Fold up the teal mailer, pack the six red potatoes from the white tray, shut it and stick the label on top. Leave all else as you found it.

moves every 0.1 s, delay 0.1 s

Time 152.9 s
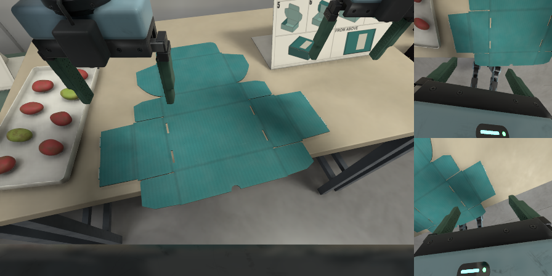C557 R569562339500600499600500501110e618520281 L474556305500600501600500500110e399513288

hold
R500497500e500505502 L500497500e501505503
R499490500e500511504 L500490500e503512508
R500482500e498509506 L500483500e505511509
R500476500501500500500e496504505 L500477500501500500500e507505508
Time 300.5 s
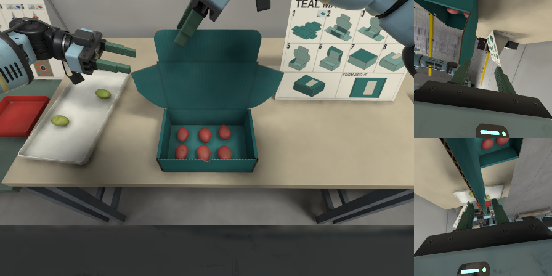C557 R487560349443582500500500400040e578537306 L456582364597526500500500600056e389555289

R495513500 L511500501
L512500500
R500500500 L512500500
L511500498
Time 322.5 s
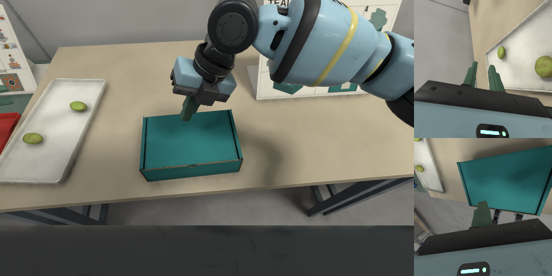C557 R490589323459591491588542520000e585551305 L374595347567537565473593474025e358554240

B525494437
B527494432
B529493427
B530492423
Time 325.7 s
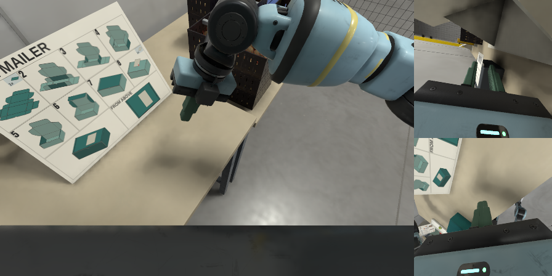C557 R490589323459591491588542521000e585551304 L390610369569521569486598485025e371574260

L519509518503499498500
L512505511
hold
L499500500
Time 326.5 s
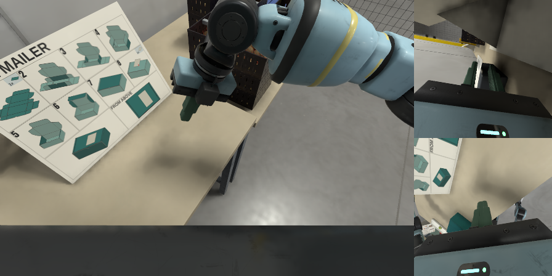C557 R490589323459591491588542521000e585551304 L396613375569516571489599489025e377578266

L516502515505500495500
L513501514503499497500
L512500513502499498500
L510499512502500499500
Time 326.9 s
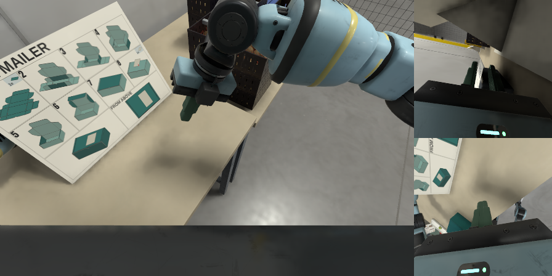C557 R490589323459591491588542520000e585551304 L402613381569508572495600494025e384582272

L506500507
L502501502
L500500500
L500500500500500500474
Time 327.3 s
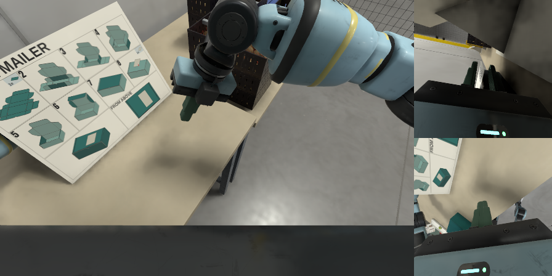C557 R490589323459591491588542521000e585551304 L404613383570507572495600495025e386582274

L500500500
hold
hold
hold
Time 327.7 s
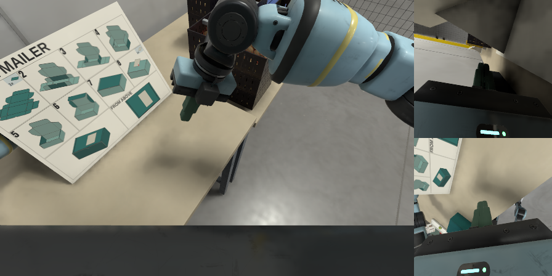C557 R490589323459591491588542521000e585551304 L404613383570507571495600495000e386582274

hold
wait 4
L501493499499500500500
L501485499
L502481498499500501500
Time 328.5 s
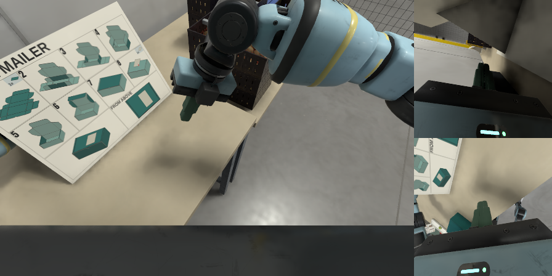C557 R490589323459591491588542520000e585551304 L404610383570508571495600494000e384581273

L501480498
L500478498499500501500
L497477498499500501500
L492478495499500501500
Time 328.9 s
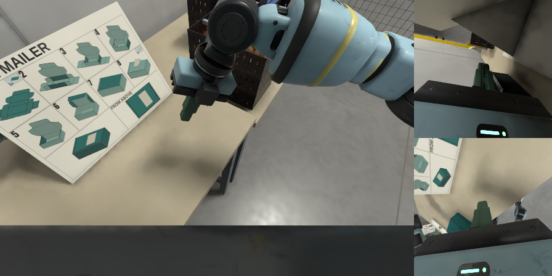C557 R490589323459591491588542520000e585551304 L404601382569510571493600493000e378576269

L487481491498501502500
L480483487498502502500
L478485486
L485492491499501501500
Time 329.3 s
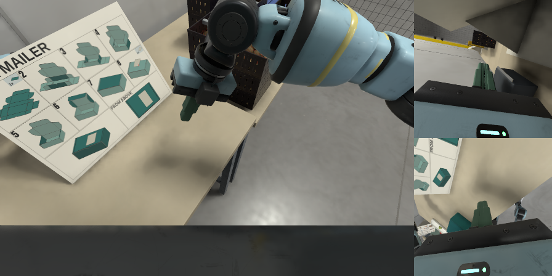C557 R490589323459591491588542521000e585551304 L396593377570513570491599491000e372570264

L495498497
hold
hold
B500500501
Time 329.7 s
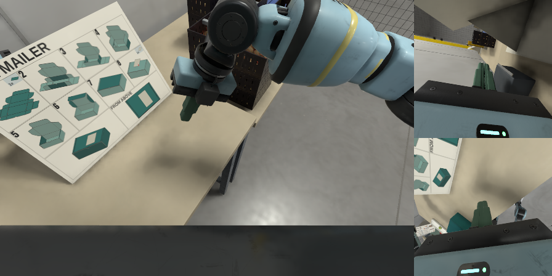C557 R490589323459591491588542520000e585551304 L395592376570514570490599490000e371569263

B498500506
B495500516
B492499528
B489498539
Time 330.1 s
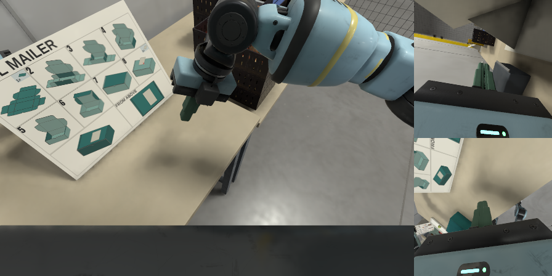C557 R490589323459591490588542520000e585551304 L395593376570514570490599490000e371570263

B486498549
B483498558
B481498565
B480497570
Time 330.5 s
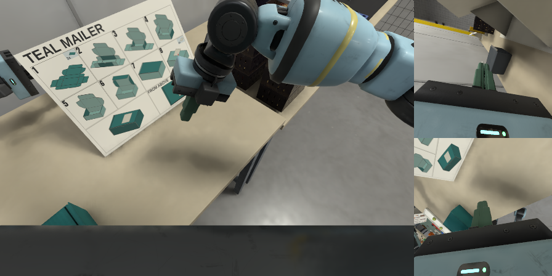C557 R490589323459591490588542521000e585551304 L395593376570514570490599490000e371569263

B479497574
B478497577
B478496577
B478496575
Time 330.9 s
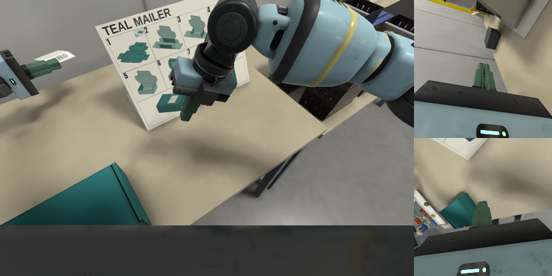C557 R490589323459591490588542520000e585551304 L395593376570514570490599490000e371570263

B479497572
B481498567
B483498560
B485498552
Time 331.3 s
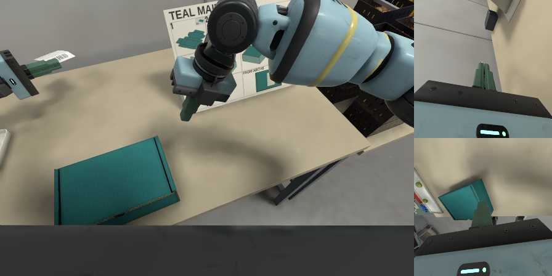C557 R490589323459591491588542521000e585551305 L395593376570514570490599490000e371570264

B488498543
B491499533
B494499521
B497500509
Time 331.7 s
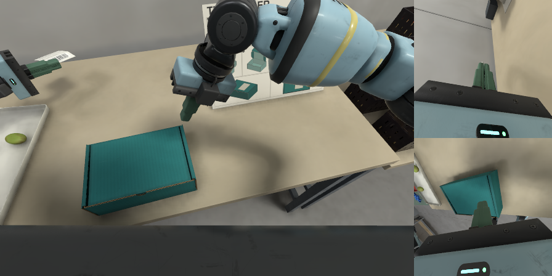C557 R490589323459591491588542520000e585551305 L395592376570514570490599490000e371570264

hold
hold
hold
hold
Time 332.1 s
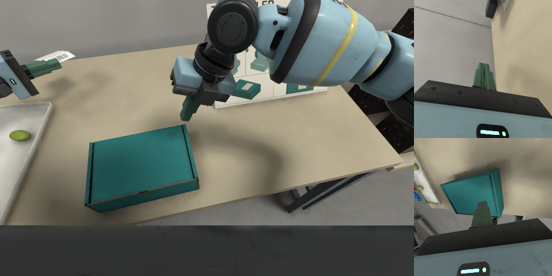C557 R490589323459591491588542521000e585551304 L395593376570514570490599490000e371570263

hold
L514501480500505500500
L527503460499510499500
L532503452499511498500
L532502453499512498500
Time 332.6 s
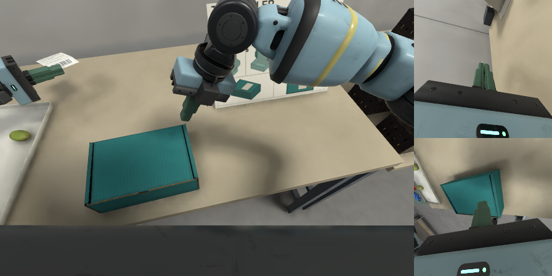C557 R490589323459591491588542520000e585551304 L403593365576514563490599490000e366568254

L533503453499512499500
L532503453499512499500
L532503452499513499500
L532502452499513498500
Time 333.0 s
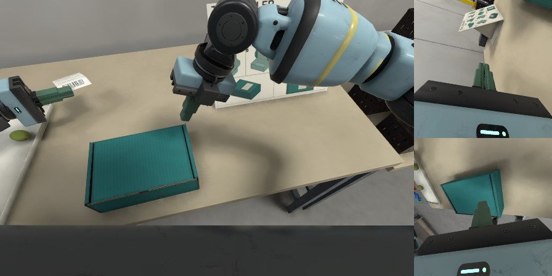C557 R490589323459591491588542520000e585551304 L417595345586514549490599490000e361564243

L532502452499512498500
L531503452499512499500
L531503452499512499500
L531503453499512499500
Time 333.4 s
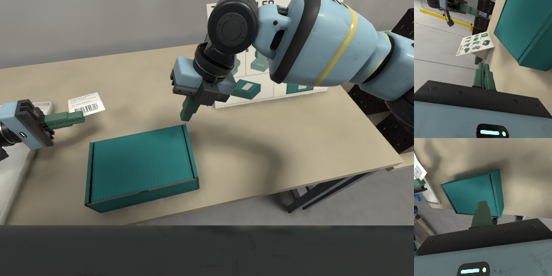C557 R490589323459591491588542520000e585551304 L431596324594513533490599491000e359560237

L531502453499512499500
L531503452499513498500
L531503452498513498500
L528502456498511499500
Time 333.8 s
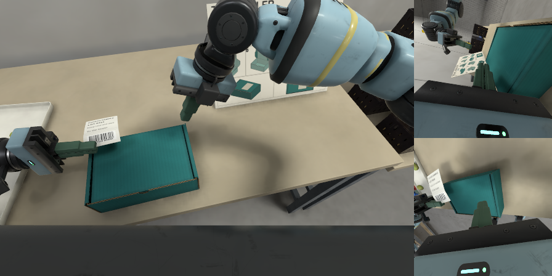C557 R490589323459591491588542520000e585551304 L444597303598511515490599491000e358557234

L517501473500507500500
hold
hold
hold
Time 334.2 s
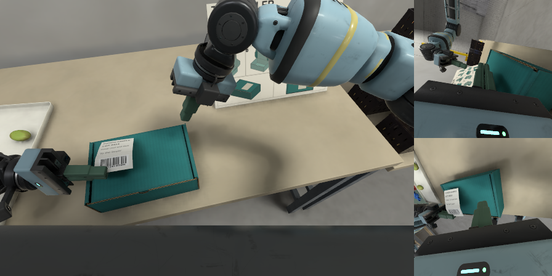C557 R490589323459591491588542521000e585551304 L450598294599511507490599491000e357557233

L500500500
R497500499 L501501500
R482503497500500499500 L503508501500500498500
R465507495501499498500 L504516502500499497500e503513506
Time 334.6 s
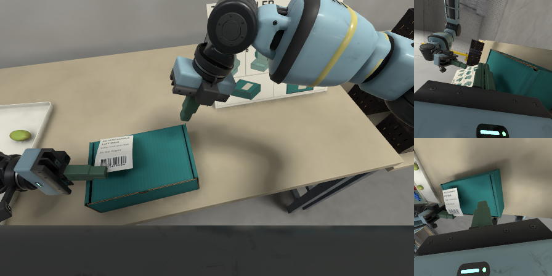C557 R488589323459591491588542520000e581551305 L451598294599510506490599491000e358559234

R456508494501499497500 L503517500499499497500
R456508494501500497500 L502513498
R457508494501500498500 L502512496499500500500
R458508493501499498500e456496498 L502510496499500500500
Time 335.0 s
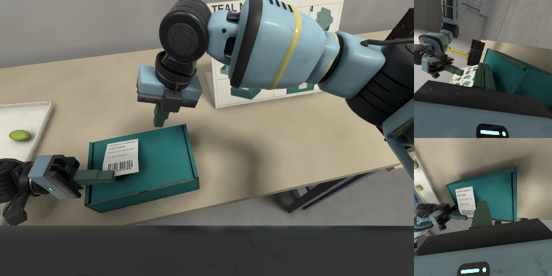C557 R470593320463593491590538522000e562551306 L452605293600507507494599490000e359562235

R457508494501499498500 L501506497
R459509494501500498500
R468517495501500498500
R479524497
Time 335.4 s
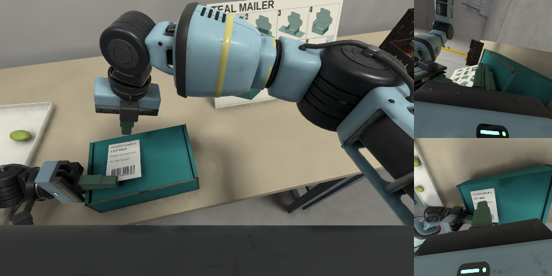C557 R452597317466594491591535523000e544551304 L453607292600507507494599489000e359564235

R490528498
R497525499
R501520500500500500500 L500500500
R500514501
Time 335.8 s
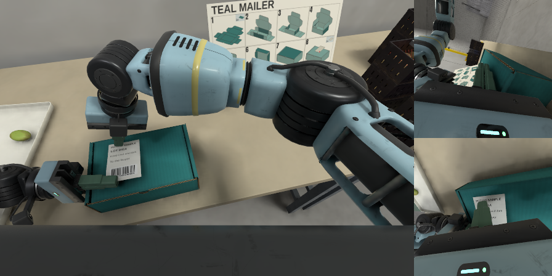C557 R448608317467594492591534523000e540557302 L453607293600507507494599489000e359563235

R500507500
Re500497501
R500502500
hold
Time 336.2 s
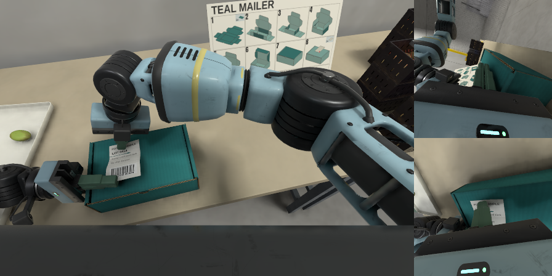C557 R448611317467594492591534523000e540557302 L453607293599507507494599489000e359563235

L500500499500501500510
L500500500500501500509
L500500500
R500502500
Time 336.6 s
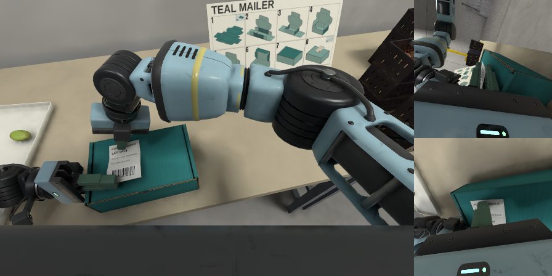C557 R448611317467594492591534523000e540557302 L453607292600507506494599489008e359564235

hold
L500500501
L498500500
L489499499
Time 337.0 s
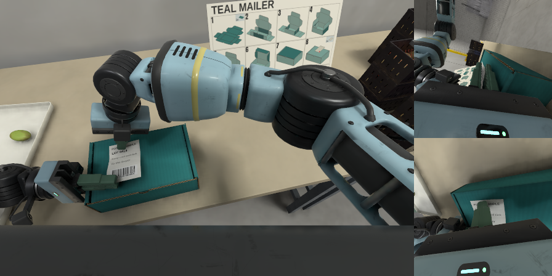C557 R448611317467594492591534523000e540557302 L453607292600507506494599489008e359563235

R500501500 L479498497
R501494497 L473497495
R502487493 L471496495500500501500
R503491489 L466493494500500503500
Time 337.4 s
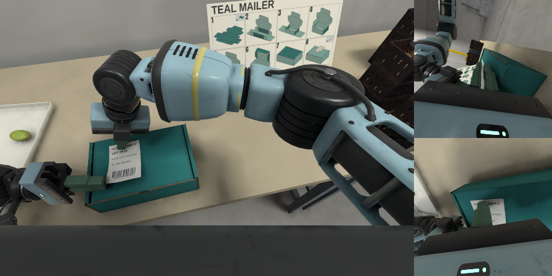C557 R448609316467594492591534523000e541556302 L443606291600507507493599489008e357556232

R504501486 L461489494499500505500
R502510490 L457486494499501507500
R501513497 L459486494500501507500
R500509500 L475492496500501505500
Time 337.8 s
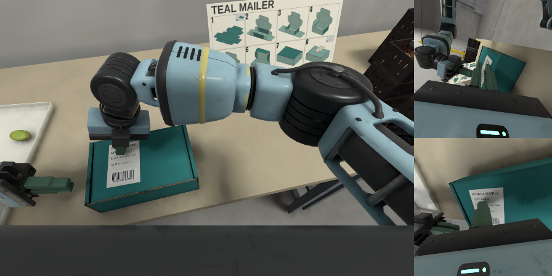C557 R449610311467594492591534523000e543558303 L426601288598516506484598489008e356541227

R500502500 L492498499
R501494497
R502486493 L500500500
R503490488
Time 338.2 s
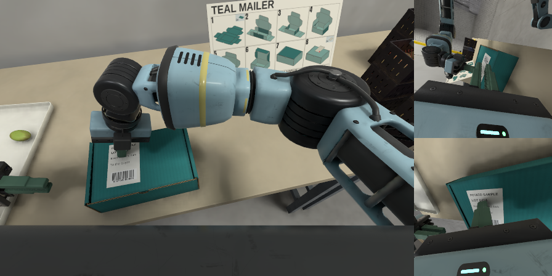C557 R450609310467594492591534523000e544557303 L422600287598519506482598489008e356540226

R504501485e505498502
R502510490
R500513497
R500510500
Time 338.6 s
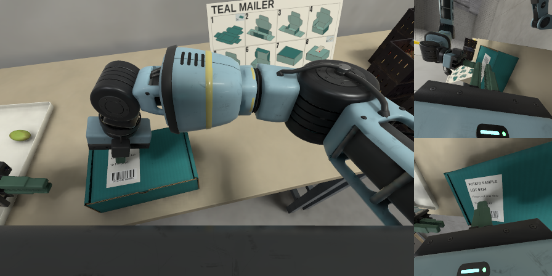C557 R451610306467594492591534523000e545558303 L422600287598519505482598489008e356539226

R500502499
R501493497
R502485493
R503490488
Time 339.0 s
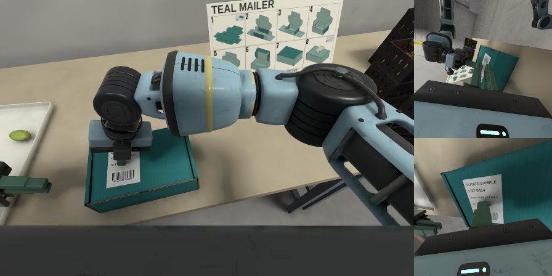C557 R451609305467594492591534523000e546556304 L422600287598519505482598489008e356539226

R504501485
R502510490
R500514497
R500510500
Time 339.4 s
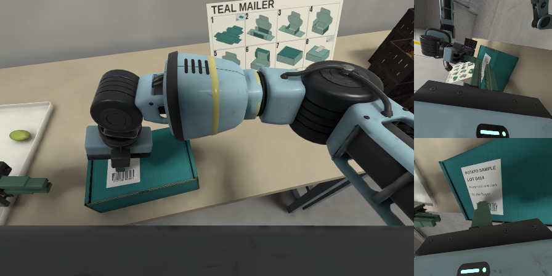C557 R452610300467594492591534523000e547558303 L422600287598519505482598489008e356539226

R500502500
R501493497e501493501
R502485493e502489502
R503489488e503493502
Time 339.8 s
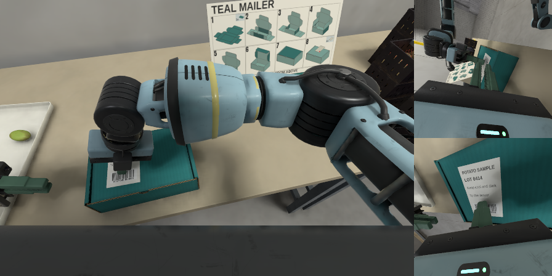C557 R452609299467594492591534523000e547556304 L422600287598519506482598489008e356540226

R504501485
R502510490
R500514497
R500510500
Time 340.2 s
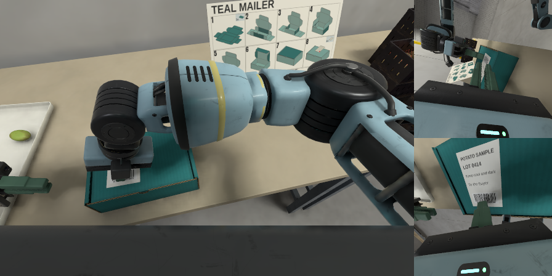C557 R453610295467594492591534523000e548558304 L422600287598519505482598489008e356539226

hold
hold
R501503500
R501501500499499500540 L499499500500500500540
R503485502499500500540 L493490500500500502540
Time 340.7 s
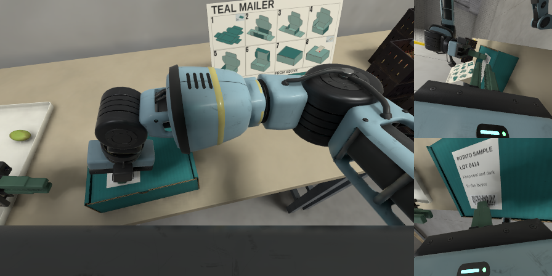C557 R453611295467594492591534523000e548558304 L422600287598519505482598489009e356539226

R509468506500500500540 L486480499500500504533
R522466512500500501540 L483476498500501504500
R534476516499500502530e537488506 L485478498499501504500
R540482520499500503500e544491504 L491486499
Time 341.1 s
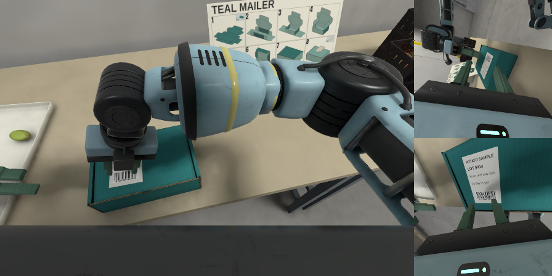C557 R460600299466594491591535523052e558553306 L416592287597524505477597489049e357529223

R542482521499500503500
R542483520499500502500
R542483519499500502500
R542483520499500502500
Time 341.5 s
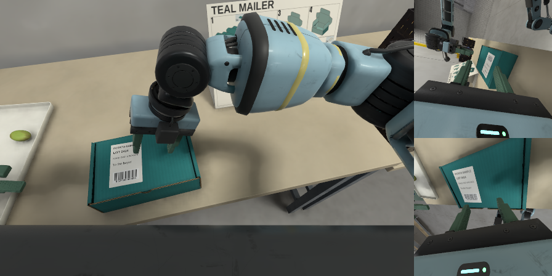C557 R478592307462592490589540523061e578551306 L414590287597525505475596488049e357529223

R539484519499500502500
R524490511
hold
hold
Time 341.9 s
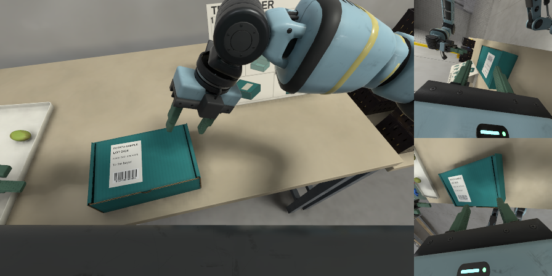C557 R491587313459591489588542522061e588550304 L414590287597525505475596488049e357529223

R499501500500500500500
hold
hold
hold
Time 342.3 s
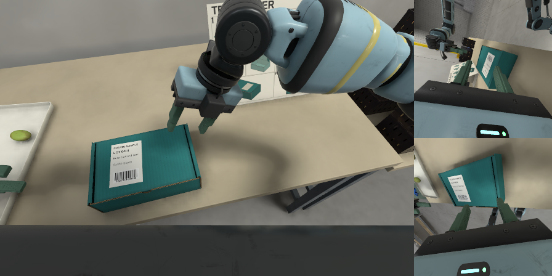C557 R491587313459591489588542522061e588550304 L414590287597525504475596488049e357529223

hold
hold
hold
hold
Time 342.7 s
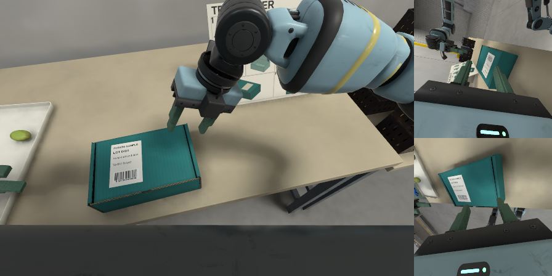C557 R491587313459591489588542522061e588550304 L414590287597525504475596488049e357529223

hold
hold
hold
hold
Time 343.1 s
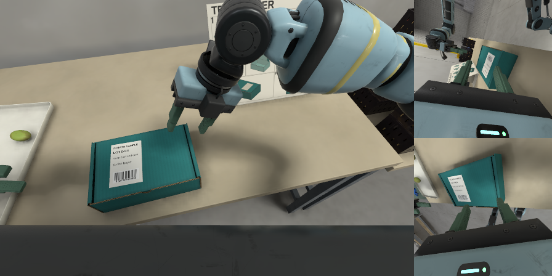C557 R491587313459591489588542522061e588550304 L414590287597525504475596488049e357529223

done
